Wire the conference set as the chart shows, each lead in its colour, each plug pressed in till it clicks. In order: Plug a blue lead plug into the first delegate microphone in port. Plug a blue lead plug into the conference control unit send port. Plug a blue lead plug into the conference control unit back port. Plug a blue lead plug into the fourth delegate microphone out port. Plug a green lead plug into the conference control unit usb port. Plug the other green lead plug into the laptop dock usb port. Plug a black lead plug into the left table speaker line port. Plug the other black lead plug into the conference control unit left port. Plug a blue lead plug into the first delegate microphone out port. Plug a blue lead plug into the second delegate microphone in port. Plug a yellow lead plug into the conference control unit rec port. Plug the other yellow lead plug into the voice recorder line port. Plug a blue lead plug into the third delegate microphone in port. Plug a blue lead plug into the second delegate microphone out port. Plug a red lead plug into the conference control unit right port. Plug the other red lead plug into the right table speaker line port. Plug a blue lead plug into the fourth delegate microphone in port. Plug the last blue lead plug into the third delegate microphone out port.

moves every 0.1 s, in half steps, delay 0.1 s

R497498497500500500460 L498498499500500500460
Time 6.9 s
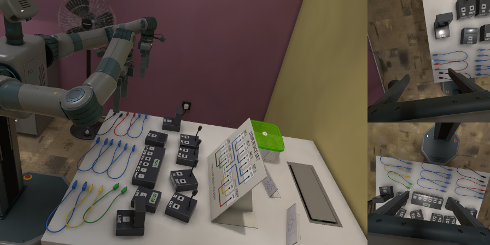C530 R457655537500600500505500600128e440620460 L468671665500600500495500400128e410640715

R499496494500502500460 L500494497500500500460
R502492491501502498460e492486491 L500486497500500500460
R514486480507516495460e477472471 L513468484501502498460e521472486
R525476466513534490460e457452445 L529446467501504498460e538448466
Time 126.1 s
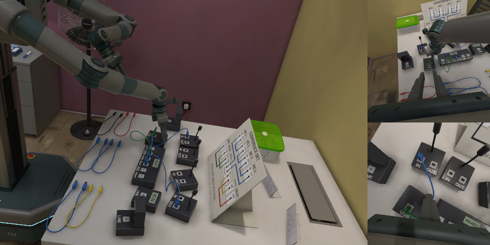C530 R509723580524597503523498403000e428623533 L458666599560579488481500402028e434617690

R497490500500500500530 L496494502500500500503
R497478500 L492492504
R497442503 L489486507
R499406504 L487482510
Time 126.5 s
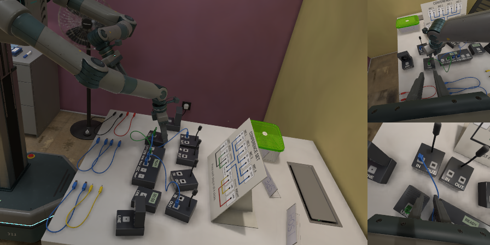C530 R509721580524597504523498403030e428623532 L457666599560579488481500402031e434617690

R501370511500498500500 L487478513
R499350517502496501500 L486478514
R495340525503488505500 L486480520
R490336531505478507500 L487482523
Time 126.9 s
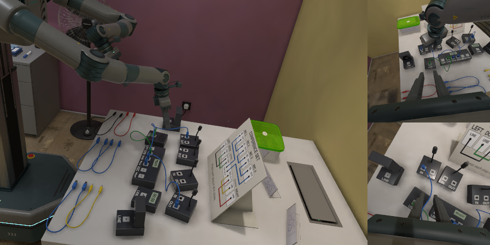C530 R510699582524597504525498403030e430612526 L456662601560579488481500402031e435616691

R481338536510464510500 L487486526
R469340542514452511500 L489490527
R448354545520436511500 L486496530504502501500e498490524
R425374545525424510500 L486502533510504500500e501486524
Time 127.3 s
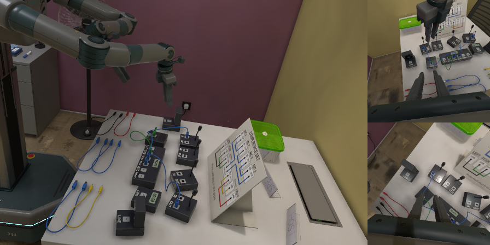C530 R506671588517597515546506411030e432598520 L454660606560579488481500402031e434615694

R402406539532416508500 L487510535523512503500e506476512
R386434529537414505500 L485520537539522506500e511468496
R368470519541416500500 L485526537555532511500e524434473
R357496510543418494500 L485530537565540515500e531410456
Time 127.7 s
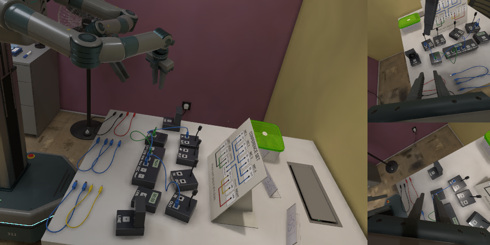C530 R489655594501593537582521446030e429594511 L451663612557582496471515405031e435611696

R348520500546424491500 L485532537572544522500e535384438
R346536493544432490500 L484534536574546527500e527402432
R346552486543440488500 L484536536573548534500
R349564483541446487500 L482540535569550538500e509446425
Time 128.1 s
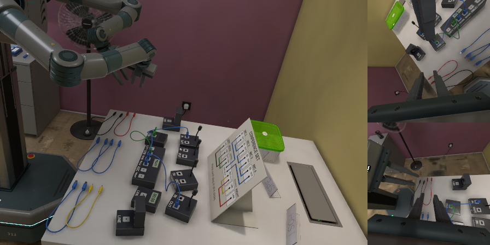C530 R464659594485581557597523493030e417606495 L449669618549586518444546431031e441594687

R351574480539454488500 L483542533567548544500e506452420
R357578476536460488500 L483542530563548546500
R361584472532466490500 L483544527559546551500
R365588470529472490500 L483546525555544553500
